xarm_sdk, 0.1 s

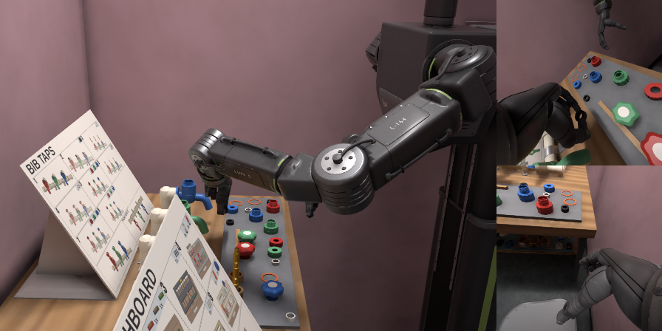R 207 -198 -25, -3 54 -84, 84 -44 -31, 81, tips 13 -10 103, 18 89 104, 3 90 105, -11 90 102, -24 88 86. L 506 13 76, 0 0 -100, 20 98 0, 7, tips 14 -25 90, 15 -51 92, 5 -38 52, -9 -35 47, -18 -35 43. Camera 573 1100 570, -11 -94 -33, -99 10 3
right.set_servo_cartesian([207.1, -198.0, -24.7, -159.6, -26.2, 52.8])
right.set_gripper_position(850)
right.move_thumb(12.6, -10.4, 103.3)
right.move_index(17.7, 89.0, 104.3)
right.move_middle(3.3, 89.6, 105.3)
right.move_ring(-10.5, 89.9, 102.2)
right.move_little(-23.7, 87.8, 85.8)
left.set_servo_cartesian([505.9, 12.6, 76.1, 179.8, -0.1, 168.3])
left.set_gripper_position(76)
left.move_thumb(14.4, -24.7, 90.3)
left.move_index(14.9, -51.2, 91.7)
left.move_middle(5.5, -37.9, 52.4)
left.move_ring(-8.8, -35.3, 47.4)
left.move_little(-18.2, -34.8, 43.2)

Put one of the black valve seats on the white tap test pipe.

right.set_servo_cartesian([207.2, -197.8, -24.6, -159.7, -26.1, 53.0])
left.set_servo_cartesian([535.9, 55.3, 109.7, 179.9, -0.2, 177.7])
left.set_gripper_position(0)
left.move_thumb(15.1, -30.6, 87.4)
left.move_index(16.0, -44.3, 88.7)
left.move_middle(5.5, -38.0, 52.3)
left.move_ring(-9.0, -35.5, 47.1)
left.move_little(-17.9, -34.9, 43.3)
